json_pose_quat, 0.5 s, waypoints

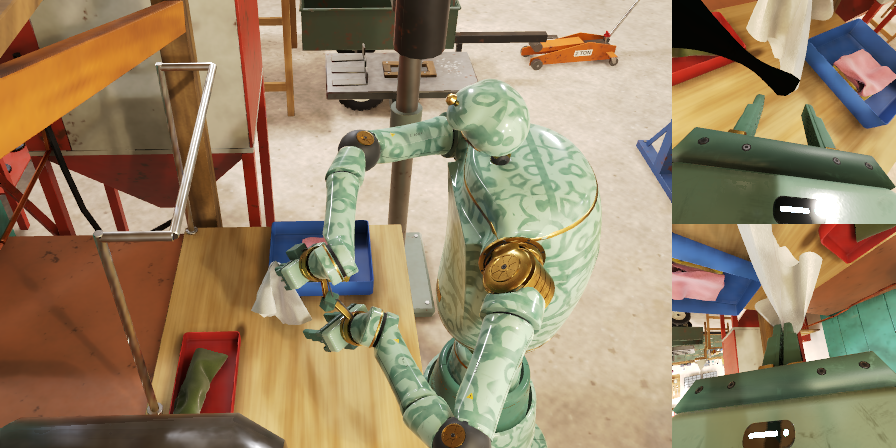R 511 63 206, 55 -53 -65, 69 73 -1, 2. L 434 133 101, 57 -55 -61, -70 -72 0, 53. Base. Camera 403 1072 1235, -1 -75 -66, -100 1 0
{"right": {"position": [0.511, 0.063, 0.206], "rotation": [0.389, 0.335, 0.844, -0.158], "gripper": 0.002}, "left": {"position": [0.434, 0.133, 0.101], "rotation": [0.167, 0.831, -0.336, 0.411], "gripper": 0.053}, "base": [0.000, 0.000, 0.000]}

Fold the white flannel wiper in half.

{"right": {"position": [0.519, 0.063, 0.258], "rotation": [0.396, 0.295, 0.858, -0.139], "gripper": 0.000}, "left": {"position": [0.437, 0.126, 0.126], "rotation": [0.176, 0.787, -0.275, 0.523], "gripper": 0.052}, "base": [0.000, 0.001, 0.000]}
